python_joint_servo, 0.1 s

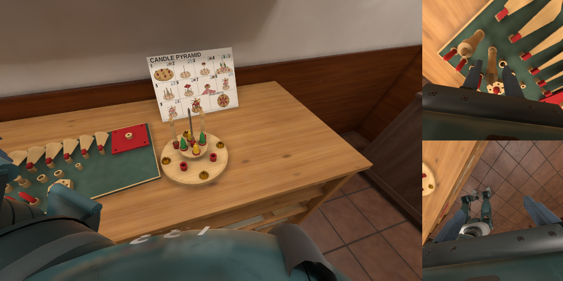R joints -16 142 42 83 -40 107 -152, 387 -286 534, 0 0 -100, 0 -100 0, 110. L joints 100 112 -106 64 -91 83 37, 136 754 129, -1 -1 -100, 100 -9 -1, 38. Torso joints 447. Base. Head 23 46. Camera 104 31 556, 64 27 -72, 39 -92 0
right.servo_j([-0.271, 2.477, 0.739, 1.457, -0.703, 1.862, -2.644])
right.gripper.move(0.110)
left.servo_j([1.741, 1.961, -1.854, 1.125, -1.580, 1.442, 0.653])
left.gripper.move(0.038)
torso.move(0.447)
base.move(0.000, 0.000, 0.000)
head.move(0.398, 0.801)

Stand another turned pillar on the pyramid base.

right.servo_j([-0.271, 2.477, 0.738, 1.459, -0.703, 1.861, -2.644])
left.servo_j([1.761, 1.965, -1.860, 1.127, -1.593, 1.449, 0.653])
torso.move(0.448)
head.move(0.396, 0.799)
